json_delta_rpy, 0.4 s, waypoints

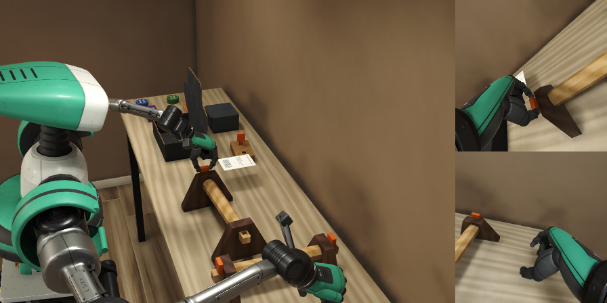R 556 -385 188, 8 37 -93, 97 -23 0, 34, tips 16 13 125, 15 80 125, 6 44 75, -10 40 66, -21 39 60. L 472 257 134, -1 11 -99, -100 -10 0, 12, tips 15 -29 124, 17 -67 125, 6 -44 69, -10 -40 62, -21 -39 55. Base. Camera 122 -1108 1022, 26 82 -51, 95 -30 0

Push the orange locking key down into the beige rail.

{"right": {"position": {"x": 0.1, "y": -0.1, "z": -0.1}, "grip": 0.36, "thumb": {"thumb_x": -0.2, "thumb_y": 0.0, "thumb_z": 0.0}, "index": {"index_x": 0.0, "index_y": 0.6, "index_z": 0.2}, "middle": {"middle_x": 0.0, "middle_y": 0.0, "middle_z": -0.2}, "ring": {"ring_x": -0.1, "ring_y": 0.6, "ring_z": -0.4}, "little": {"little_x": 0.3, "little_y": 0.0, "little_z": 0.0}}, "left": {"position": {"x": -0.1, "y": 0.0, "z": -4.3}, "rotation": {"roll": 0.0, "pitch": 0.1, "yaw": 0.0}, "grip": 0.00, "thumb": {"thumb_x": 3.3, "thumb_y": -28.8, "thumb_z": -11.0}, "index": {"index_x": 3.5, "index_y": 29.1, "index_z": -11.2}, "middle": {"middle_x": 0.0, "middle_y": 0.0, "middle_z": -5.0}, "ring": {"ring_x": 0.1, "ring_y": -0.4, "ring_z": -4.6}, "little": {"little_x": -0.2, "little_y": -0.4, "little_z": -3.3}}}
